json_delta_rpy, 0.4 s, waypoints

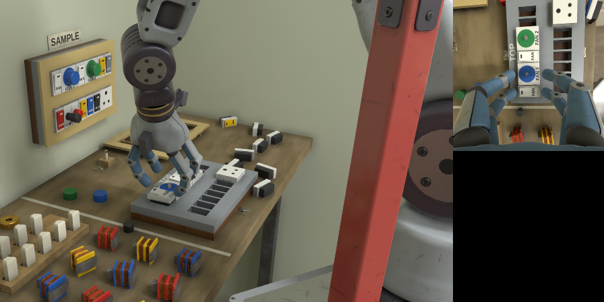R 726 162 851, 25 -23 -94, -76 -64 -5, 43, tips 18 -29 146, 18 30 147, -18 31 147, -18 -30 147. Base. Camera -35 469 1265, 80 -45 -40, -47 -88 5

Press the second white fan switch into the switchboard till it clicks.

{"arm": {"position": {"x": 0.0, "y": 0.3, "z": 7.5}, "rotation": {"roll": 1.4, "pitch": -0.9, "yaw": 0.5}, "grip": 0.09, "thumb": {"thumb_x": 0.0, "thumb_y": 18.0, "thumb_z": -4.0}, "index": {"index_x": 0.0, "index_y": -23.3, "index_z": -6.5}, "middle": {"middle_x": 0.0, "middle_y": -23.8, "middle_z": -6.5}, "ring": {"ring_x": 0.0, "ring_y": 23.3, "ring_z": -6.5}}}
